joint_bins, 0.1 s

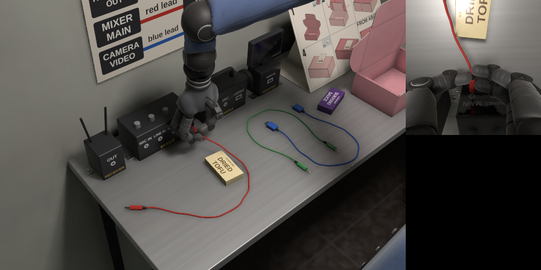R joints 101 17 -113 96 -68 5 73, 784 5 44, 5 1 -100, -9 100 0, 2, tips 0 -15 158, 15 6 161, -15 13 160. Torso joints 704. Base. Camera -38 434 903, 64 -35 -68, -48 -88 0

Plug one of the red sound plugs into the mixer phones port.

128 128 128 127 128 128 128 0 128 128 128 128 128 128 128 128 128 128 128 128 128
